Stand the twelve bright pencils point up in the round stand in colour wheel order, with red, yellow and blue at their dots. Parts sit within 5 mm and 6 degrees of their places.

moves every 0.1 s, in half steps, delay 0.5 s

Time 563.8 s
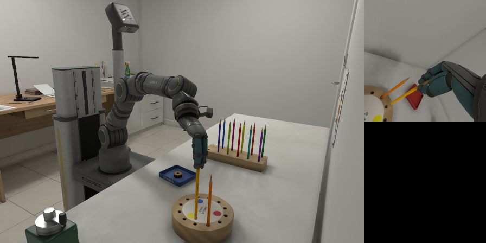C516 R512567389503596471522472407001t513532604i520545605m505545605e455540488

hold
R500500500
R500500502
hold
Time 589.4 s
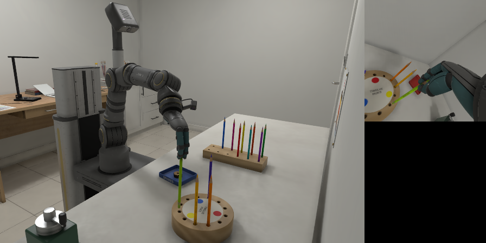C516 R502567402505597478521477405000t512533604i520545605m506547605e442532497

hold
hold
hold
R502500500
hold
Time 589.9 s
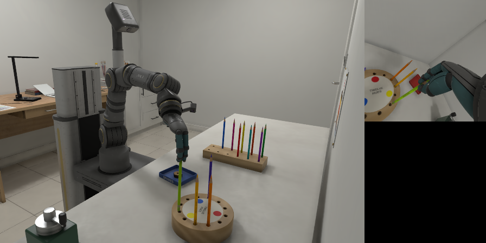C516 R502568402505597478521477405000t512533604i520545605m506547605e442532498

hold
R503500504
R505502507
R505504507
R503506506
R502508502
R500508500
R500510500
R500510500
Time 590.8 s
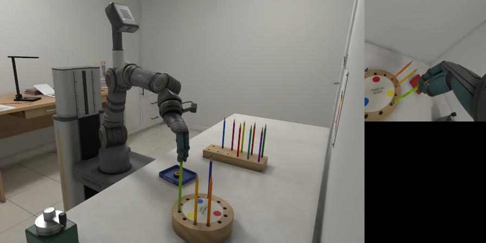C516 R503569403505597478521477405000t512533604i520545605m506547605e442532498

R500508500
hold
hold
hold
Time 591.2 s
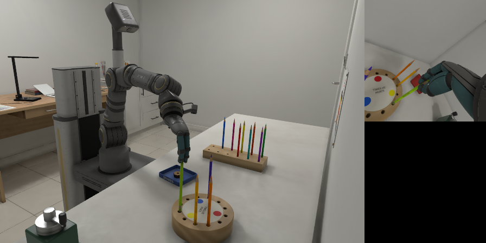C516 R503570403505597478521477405000t512533604i520545605m506547605e442532498

hold
R499516494
R496532490
R494542489
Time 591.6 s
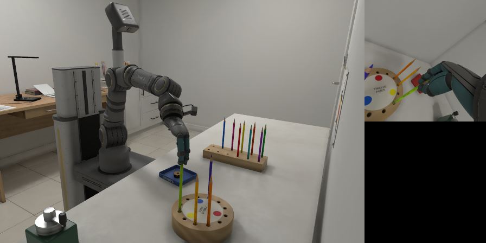C516 R503571403505597478521477405000t512533604i520545605m506547605e442532498

R494542489
R497530492
hold
hold
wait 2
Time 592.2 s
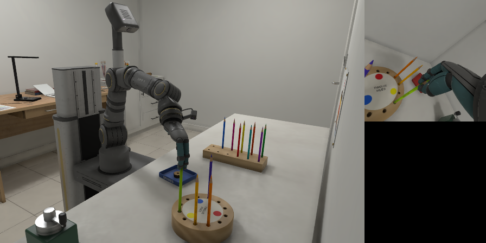C516 R502575402505597478521477405000t512533604i520545605m506547605e442532498

hold
R499500496t500502500i500499500m500499500
R501500494t500499500i500499500m500499500
R501500492i500501500m500501500
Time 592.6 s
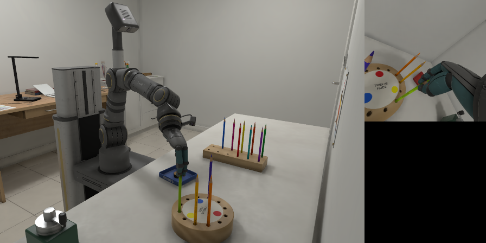C516 R502578401505597478521477405000t512534604i520546605m506547605e443532497

R501500492t500498500i500502500m500502500
R501494494t500498500i500503500m500503500
R502486498t500497500i500503500m500503500
R500470500t500492500i500508500m500507500
R501450506m500505500
R510430523m500504500
R524418545498498498500
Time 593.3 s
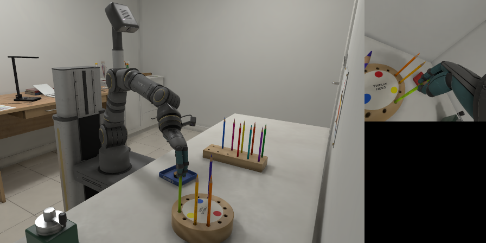C516 R502578400505597478521477405004t512531604i520547606m506549605e443533496

R543424574491490497500
R558434599484482493500
R567452618478476492500
R571464626474470488500
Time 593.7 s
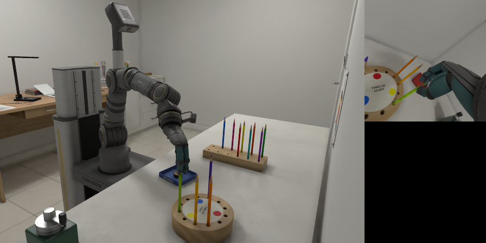C516 R502573401505597478521477405017t512524604i520554605m506555605e443533497

R573476629475466486500
R574484631477462486500
R574488631481460487500
R576492631484458489500
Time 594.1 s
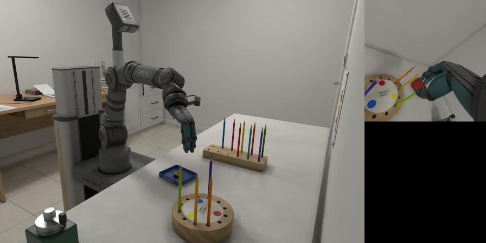C516 R509562412509596473526472408020t512523604i520555606m506556605e439530505

R575494629486456490500
R575498627488456492500
R575500627491456494500
R577502627493458495500
